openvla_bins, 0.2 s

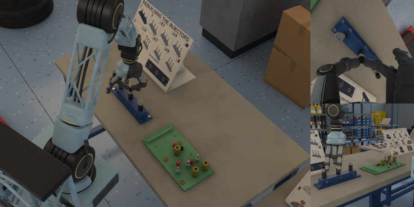R -118 -69 1848, -4 66 75, -99 -15 7, 8, tips 0 -18 158, 30 95 176, 0 14 160, -30 95 176. Camera 1434, 0 -67 -74

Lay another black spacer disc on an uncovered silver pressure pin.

128 128 127 128 128 128 0 128 128 128 128 128 128 128 128 128 128 128 128
